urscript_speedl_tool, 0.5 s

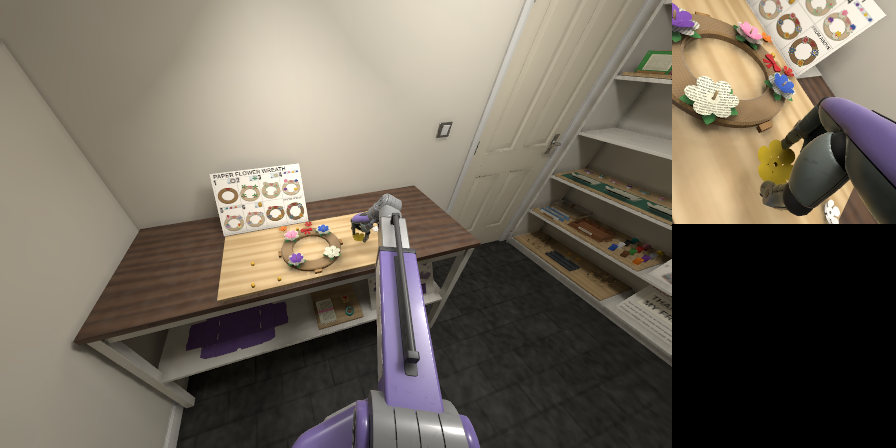R 95 634 716, 0 100 0, -72 0 70, 23, tips 15 15 122, 15 72 123, 6 35 84, -8 31 76, -18 32 68. Base. Camera 735, 0 62 78, 100 0 0

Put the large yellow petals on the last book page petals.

speedl(in_tool([0.178, 0.084, -0.055, 0.01, 0.01, -0.13]), a=5)
rq_move(231)
set_thumb([0.000, 0.000, 0.000])
set_index([0.000, 0.000, 0.000])
set_middle([0.000, 0.000, 0.000])
set_ring([0.000, 0.000, 0.000])
set_little([0.000, 0.000, 0.000])
set_base([0.000, 0.000, 0.000])
